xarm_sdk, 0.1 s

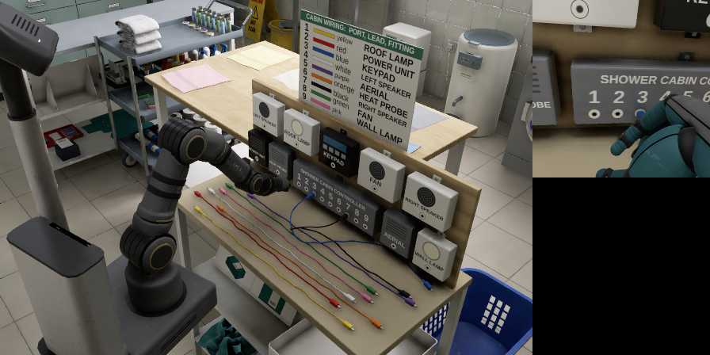R 573 -17 104, 45 46 -77, 73 -69 1, 8, tips 12 25 104, 13 54 105, 6 36 63. Base. Camera -547 -762 1054, 68 48 -56, 57 -82 -1
arm.set_servo_cartesian([572.7, -16.6, 103.9, 178.9, -39.6, 47.2])
arm.set_gripper_position(84)
arm.move_thumb(12.5, 24.7, 104.3)
arm.move_index(12.8, 54.4, 105.4)
arm.move_middle(5.7, 36.1, 62.5)
base.move(0.0, 0.0, 0.0)

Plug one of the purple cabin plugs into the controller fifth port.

arm.set_servo_cartesian([584.2, 44.2, 86.7, 180.1, -39.9, 66.0])
arm.set_gripper_position(86)
arm.move_thumb(11.9, 24.7, 104.4)
arm.move_index(12.7, 54.2, 105.4)
arm.move_middle(5.7, 36.1, 62.7)
base.move(0.1, -0.1, 0.0)
